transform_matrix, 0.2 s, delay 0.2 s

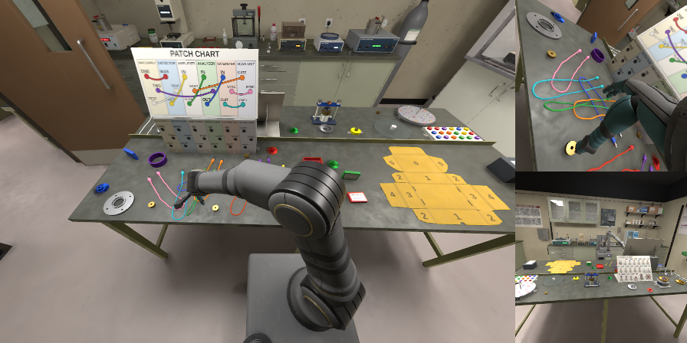R 379 392 132, 4 4 -100, 83 56 5, 81, tips 12 -15 101, 18 94 101, 3 94 103. Base. Head 0 50. Camera 17 160 688, 64 0 -77, 0 -100 0
matrix: -0.562 0.826 0.039 0.379 0.827 0.561 0.035 0.392 0.007 0.052 -0.999 0.132; gripper: 0.081; thumb: 0.012 -0.015 0.101; index: 0.018 0.094 0.101; middle: 0.003 0.094 0.103
base: 0.000 0.000 0.000
head: 0.001 0.872

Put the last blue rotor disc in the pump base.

matrix: -0.562 0.826 0.040 0.379 0.827 0.561 0.035 0.392 0.007 0.052 -0.999 0.132; gripper: 0.080; middle: 0.004 0.094 0.102
base: 0.003 0.128 0.002
